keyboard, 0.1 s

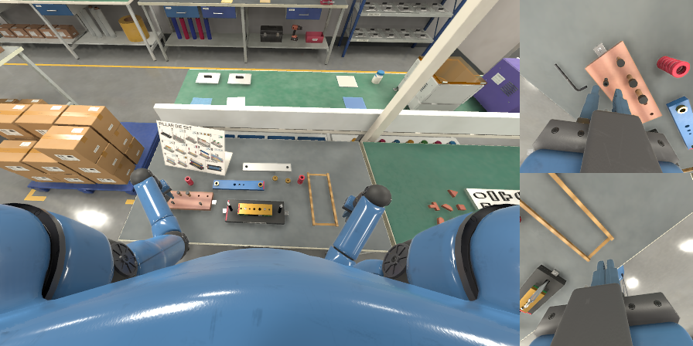R 382 751 220, 0 100 1, 82 0 -58, 5. L -467 829 328, 0 100 0, 74 0 68, 28. Base. Head 0 60. Camera 928, 0 87 50, 100 0 0

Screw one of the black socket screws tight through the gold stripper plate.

R> z3 L> a1 f5
